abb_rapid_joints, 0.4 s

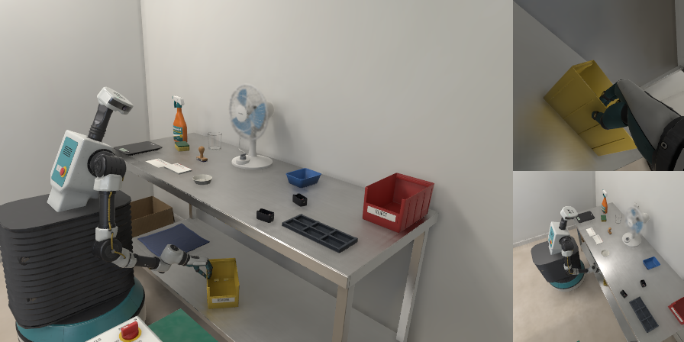R joints 7 12 80 -65 -23 80, 471 -358 302, 26 -29 -92, 88 -32 34, 0, tips 15 41 124, 20 54 125, 8 51 126, -12 49 122, -27 50 108. Torso joints 42. Camera -483 -1653 1414, 66 67 -33, 72 -70 3
MoveAbsJ [6.7,11.9,79.5,-64.8,-23.5,80.1], vmax, fine, tool0;
g_MoveTo 0.0;
Set_thumb [14.8,40.8,123.7];
Set_index [20.2,54.0,124.9];
Set_middle [7.8,51.1,125.6];
Set_ring [-12.2,48.7,121.8];
Set_little [-27.4,49.8,108.3];
Set_torso [41.7];

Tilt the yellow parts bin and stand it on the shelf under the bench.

MoveAbsJ [6.7,11.8,80.0,-63.9,-23.7,78.9], vmax, fine, tool0;
g_MoveTo 3.6;
Set_thumb [14.0,36.1,123.9];
Set_index [19.5,58.9,125.2];
Set_middle [6.3,55.6,126.2];
Set_ring [-12.6,54.2,122.0];
Set_little [-27.8,52.9,108.7];
